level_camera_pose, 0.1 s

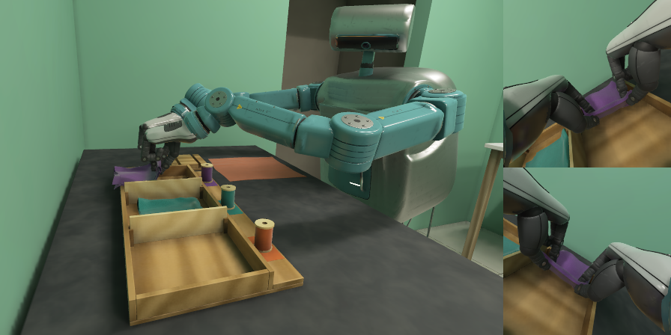R -246 218 776, -11 93 -34, -88 -25 -40, 1, tips 16 26 124, 18 41 122, 7 45 66. L -218 218 705, -32 93 16, 90 25 35, 0, tips 16 -28 124, 18 -43 123, 7 -44 66. Base. Camera 1087, 2 28 96, 100 -7 0
R438555444489593466412475460001t500500500i500500500m500500500 L446554426468593516590525535000t500500500i500500500m500500500 B500500500

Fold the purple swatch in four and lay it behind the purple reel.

R445560447494594468411480459000t500504499 L452560429473594518591520535000t500491498i501506497m500500497
